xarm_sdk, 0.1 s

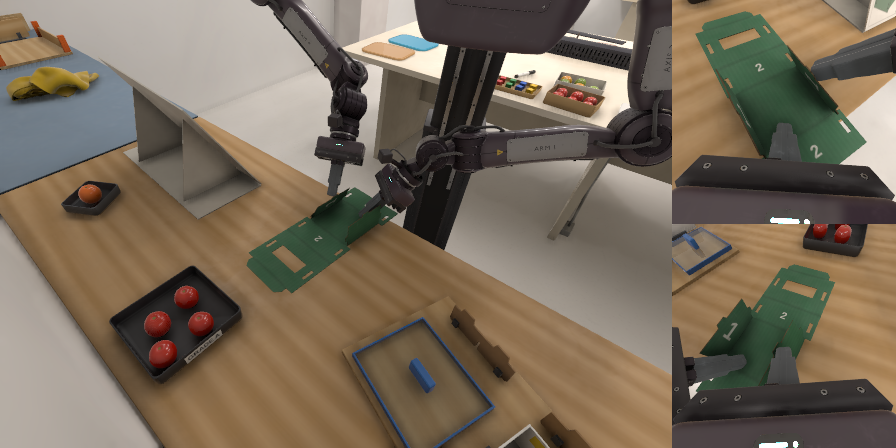R 232 -247 861, 68 3 -74, 5 -100 0, 0. L 235 -162 817, 30 -57 -76, -89 -46 0, 0. Base. Camera 848 -42 1373, -69 -22 -69, -32 95 2
right.set_servo_cartesian([231.8, -247.3, 861.2, 179.9, -42.6, 3.0])
right.set_gripper_position(0)
left.set_servo_cartesian([234.7, -162.2, 816.8, -179.8, -40.4, -62.5])
left.set_gripper_position(0)
base.move(0.0, 0.0, 0.0)

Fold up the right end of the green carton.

right.set_servo_cartesian([233.6, -244.8, 858.5, 180.2, -42.8, 6.4])
left.set_servo_cartesian([234.8, -161.5, 813.2, -179.8, -40.0, -62.6])
left.set_gripper_position(3)
base.move(-0.1, 0.0, 0.0)
